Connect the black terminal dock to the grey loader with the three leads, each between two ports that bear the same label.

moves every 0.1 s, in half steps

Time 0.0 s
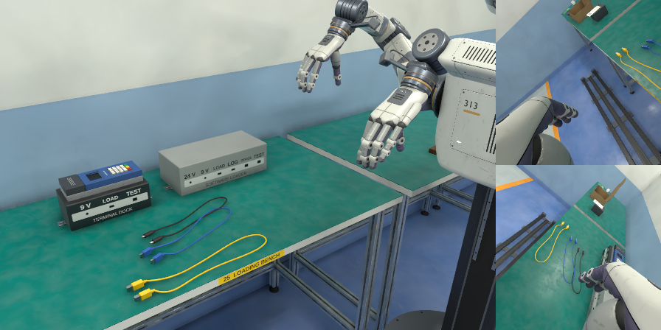C524 R551574554500600500418500443096t515488623i521606624m504606625r487607622l472604602e619553629 L566584456500600500582500557096t515512623i521394624m504394625r487393622l472396602e630539398

hold
B503500500
B510500500
B520500500
B530500500
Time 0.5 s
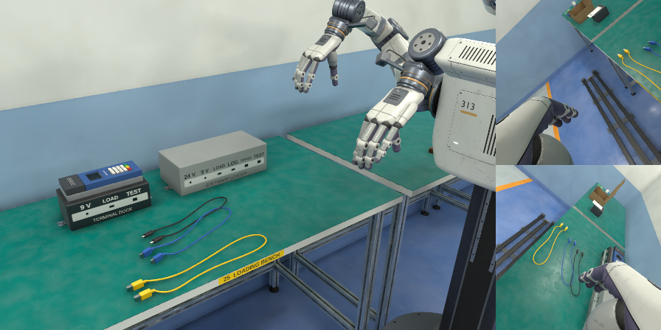C524 R547574551500600500418499443096t515488623i521606624m504606625r487607622l472604602e616553626 L562584453500600500582500557096t515512623i521394624m504394625r487393622l472396602e627539396

B540500500
B547500500
B554500499
B560500499
B564500500
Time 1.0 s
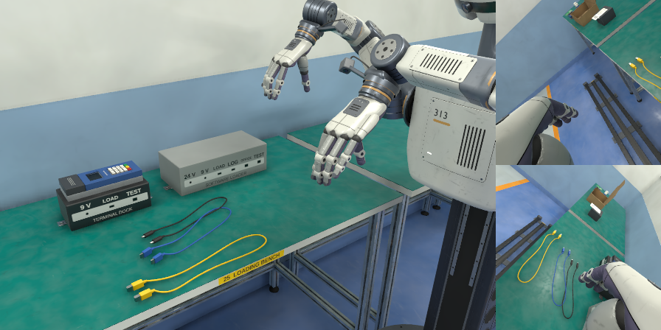C524 R526574537500600500418500443096t515488623i521606624m504606625r487607622l472604602e594553611 L541584439500600500582500557096t515512623i521394624m504394625r487393622l472396602e605539381

B567500500
B567500499
B567500499
B566500500
B563500500
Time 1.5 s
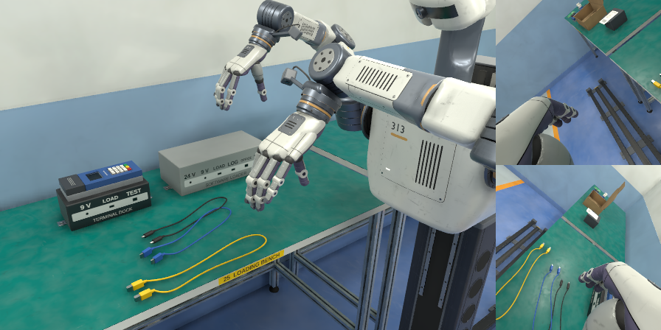C524 R493574513500600500418500443096t515488623i521606624m504606625r487607622l472604602e564553590 L508584416500600500582500557096t515512623i521394624m504394625r487393622l472396602e574539360

B557501500
B550501500
B545500499
B537500499
B526500500
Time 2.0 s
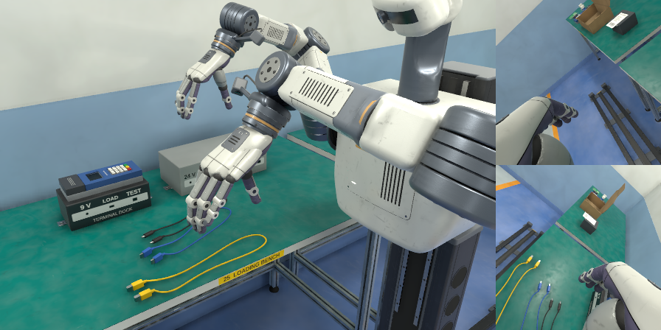C524 R472574499500600500417500444096t515488623i521606624m504606625r487607622l472604602e542553575 L487585401500600500583500556096t515512623i521394624m504394625r487393622l472396602e552539345

B517500500
B507500500
hold
hold
hold
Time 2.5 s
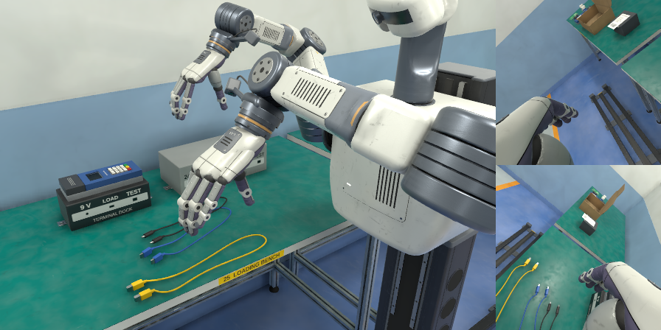C524 R471574498500600500417500444096t515488623i521606624m504606625r487607622l472604602e539553573 L486584400500600500583500557096t515512623i521394624m504394625r487393622l472396602e549539342

hold
hold
hold
hold
hold
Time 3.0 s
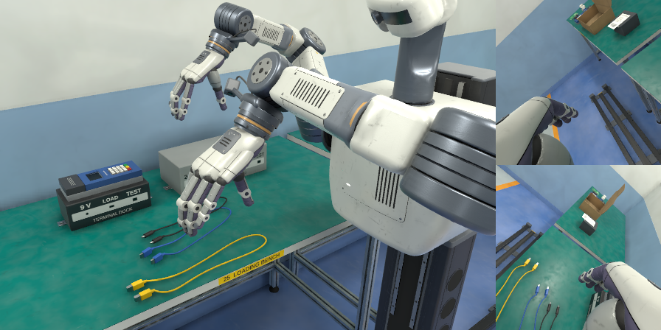C524 R470574498500600500417500444096t515488623i521606624m504606625r487607622l472604602e539553573 L485584400500600500582500557096t515512623i521394624m504394625r487393622l472396602e549539342

R500496500 L500496500
R500486500e500486500 L500486500e500486500
R500474500e500472500 L500474500e500472500
R500464500e500460500 L500464500e500462500
R500456500e498458500 L500456500e500458500
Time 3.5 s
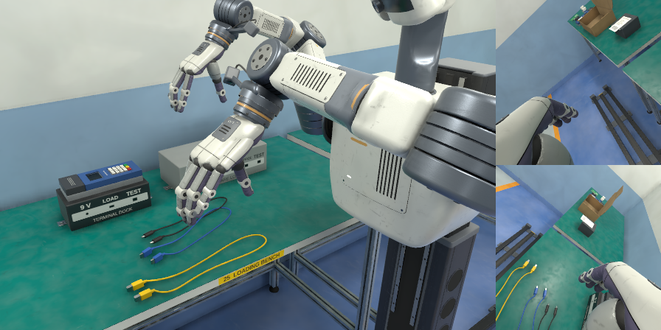C524 R470568498500600500417500443096t515488623i521606624m504606625r487607622l472604602e539548573 L485578400500600500582500557096t515512623i521394624m504394625r487393622l472396602e549534342

R500446500e496454500 L500446500e502452502
R500448500e498454500 L500448500e502452502
R500454500e500456500 L500454500e500456500
R500456500e500456500 L500458500e500458500
R500456500e500458500 L500458500e500458500
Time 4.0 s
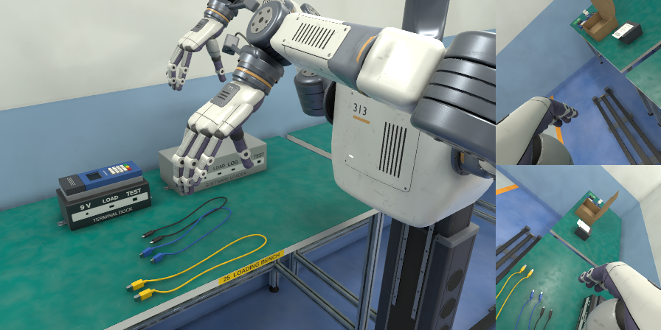C524 R470555498500600500418500443096t515488623i521606624m504606625r487607622l472604602e538537572 L485566400500600500583500556096t515512623i521394624m504394625r487393622l472396602e549522343

R500458500e500458500 L500458500e500458500
R500458500e500458500 L500456500e500458500
R500460500e500458500 L500458500e500458500
R500460500e502458500 L500460500e500458500
R500458500e500458500 L500460500e500458500
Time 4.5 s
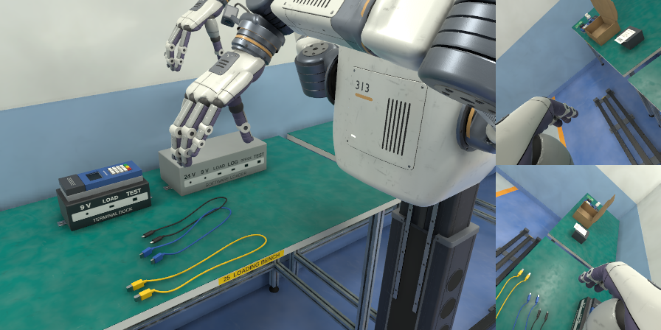C524 R470545498500600500417500443096t515488623i521606624m504606625r487607622l472604602e538526572 L485555400500600500582500557096t515512623i521394624m504394625r487393622l472396602e549511343

R500460500e500458500 L500460500e500458500
R500460500e500458500 L500460500e500458500
R500460500e500458500 L500460500e500458500
R500456500e500458500 L500456500e500458500
R500458500e500458500 L500456500e500458500
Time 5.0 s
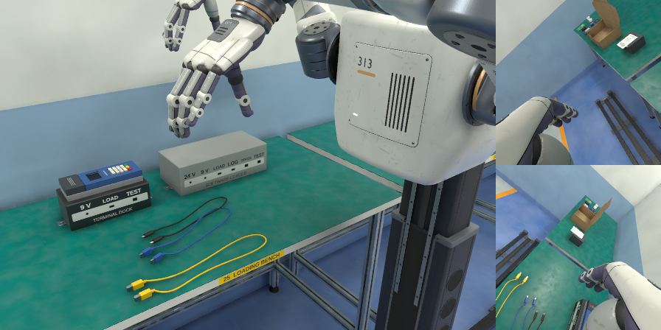C524 R470535498500600500417500444096t515488623i521606624m504606625r487607622l472604602e538515573 L485545400500600500583500557096t515512623i521394624m504394625r487393622l472396602e549500343

R500458500e500458500 L500458500e500458500
R500460500e500460500 L500460500e500460500
R500460500e500460500 L500460500e500460500
R500464500e502460500 L500464500e498462500
R500470500e504462500 L500470500e498464498
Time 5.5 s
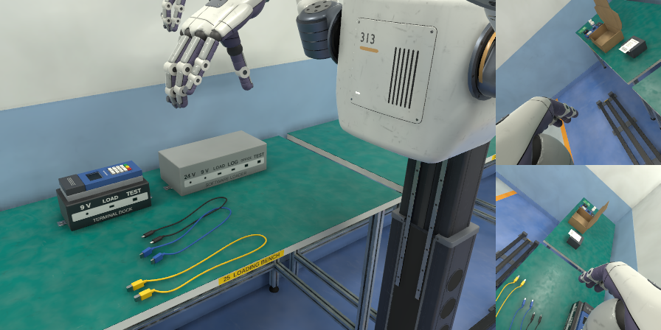C524 R470524498500600500417500444096t515488623i521606624m504606625r487607622l472604602e538505573 L485534400500600500582500557096t515512623i521394624m504394625r487393622l472396602e549490343

R500480500e504472500 L500482500e498474498
hold
L500498500
hold
hold
hold
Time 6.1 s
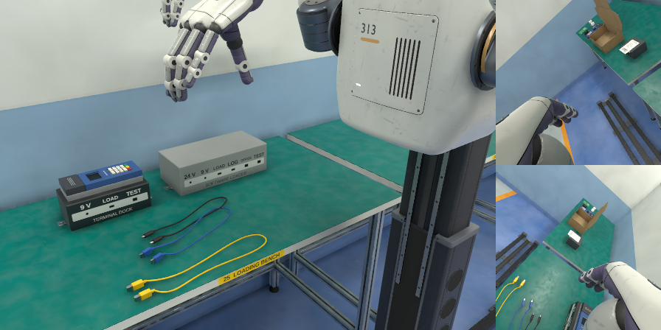C524 R470522498500600500417500444096t515488623i521606624m504606625r487607622l472604602e539501573 L485532400500600500582500557096t515512623i521394624m504394625r487393622l472396602e549487342

E497502
E479514
E449534
E416556
E391573
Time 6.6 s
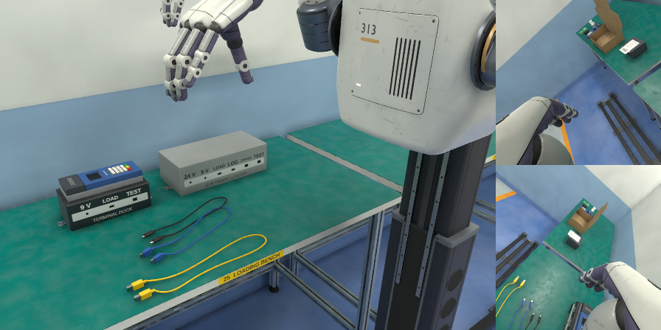C524 R470522498500600500417500444096t515488623i521606624m504606625r487607622l472604602e539501573 L485532400500600500582500557096t515512623i521394624m504394625r487393622l472396602e549487342

E382579
E392572
E419554
hold
hold
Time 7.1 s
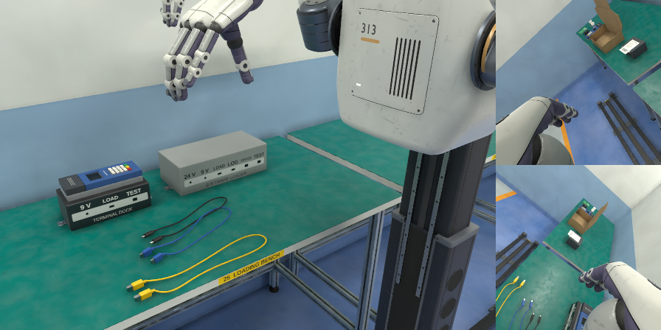C524 R470522498500600500417500443096t515488623i521606624m504606625r487607622l472604602e539501573 L485532400500600500582500557096t515512623i521394624m504394625r487393622l472396602e549487342

hold
hold
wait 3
E505498
E526489
E557477
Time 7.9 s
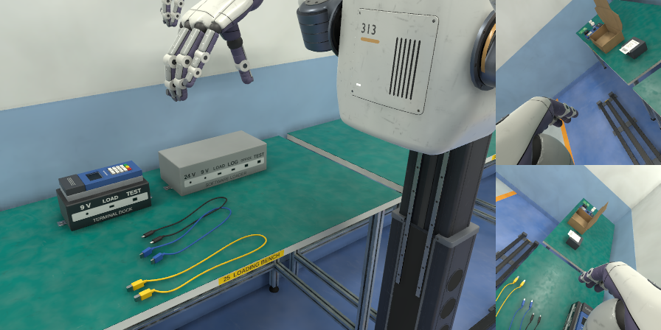C524 R470522498500600500417500444096t515488623i521606624m504606625r487607622l472604602e539501573 L485532400500600500582500557096t515512623i521394624m504394625r487393622l472396602e549487342

E588464
E607457
E605458
E583466
E550480
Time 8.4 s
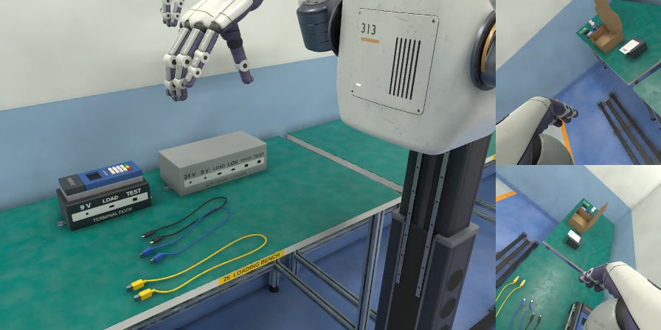C524 R470522498500600500417500444096t515488623i521606624m504606625r487607622l472604602e539501573 L485532400500600500582500557096t515512623i521394624m504394625r487393622l472396602e549487342

hold
hold
hold
hold
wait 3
Ri499500500m500490500r500497501
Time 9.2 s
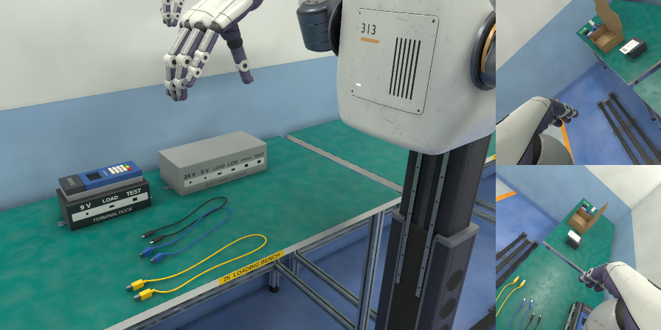C524 R470522498500600500417500444096t515488623i521606624m504606625r487607622l472604602e539501573 L485532400500600500582500557096t515512623i521394624m504394625r487393622l472396602e549487342

Ri497500500m500466493r500476499l501488505
Ri495500500m501445471r501442481l505457504
Ri495500500m502451457r502440455l507437480
Rm501473462r503463450l505450456
Rm501492480r501489467l503478458
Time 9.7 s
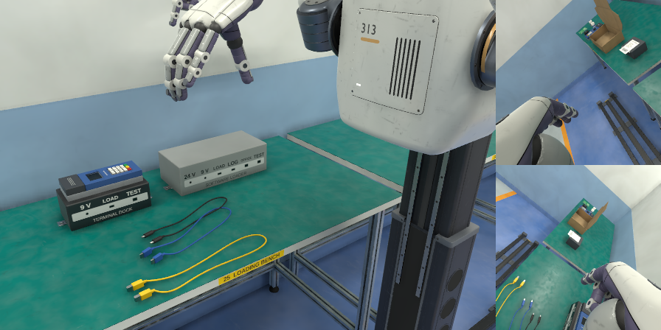C524 R470522498500600500417500444072t515488623i515605624m505545585r489540581l478540585e539501573 L485532400500600500582500557096t515512623i521394624m504394625r487393622l472396602e549487342

Rm501498493r501499489
Rm501500495r500500498l500502493
Rm500500496r500500498l500501496
Rl500501497
Rt500503501i500494501r500501496
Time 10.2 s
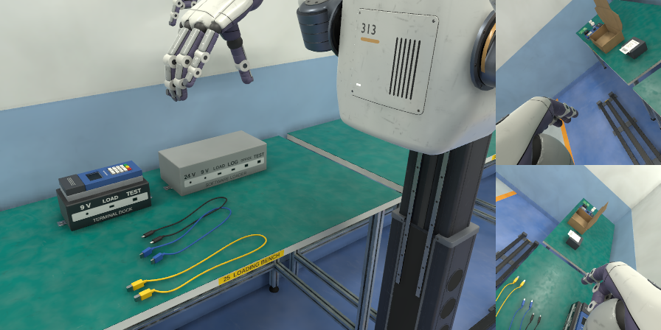C524 R470522498500600500417500444072t515488623i515605624m506543575r490539569l478539560e539501573 L485532400500600500582500557096t515512623i521394624m504394625r487393622l472396602e549487342

R492508498500502500500t500512501i500483498
R480520497500504500500i500484497
R462540493498508500500t500512500i500485489
R446558489498512500500t500509496i501487485
R432570488498516500500t500511489i501489487
